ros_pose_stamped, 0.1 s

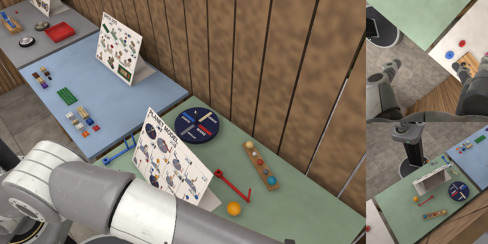R 730 -113 1184, 0 6 -100, 100 -1 0, 130, tips 0 -77 176, 30 125 157, 0 76 178, -30 125 157. Base. Camera 620 -229 1881, -19 64 -75, 98 18 -9
pose: {position: {x: 0.7302, y: -0.1128, z: 1.1842}, orientation: {x: -0.709, y: -0.704, z: -0.020, w: 0.019}}
gripper: {position: 0.1296}
thumb: {thumb_x: 0.0000, thumb_y: -0.0772, thumb_z: 0.1760}
index: {index_x: 0.0303, index_y: 0.1247, index_z: 0.1569}
middle: {middle_x: 0.0000, middle_y: 0.0757, middle_z: 0.1784}
ring: {ring_x: -0.0303, ring_y: 0.1246, ring_z: 0.1566}
base: {forward: 0.0000, left: 0.0000, turn_left: 0.000}

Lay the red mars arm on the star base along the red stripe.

pose: {position: {x: 0.7299, y: -0.1113, z: 1.1845}, orientation: {x: -0.709, y: -0.704, z: -0.019, w: 0.018}}
thumb: {thumb_x: 0.0000, thumb_y: -0.0773, thumb_z: 0.1761}
index: {index_x: 0.0303, index_y: 0.1244, index_z: 0.1572}
middle: {middle_x: 0.0000, middle_y: 0.0757, middle_z: 0.1786}
ring: {ring_x: -0.0303, ring_y: 0.1242, ring_z: 0.1573}
base: {forward: 0.0023, left: 0.0000, turn_left: -0.011}
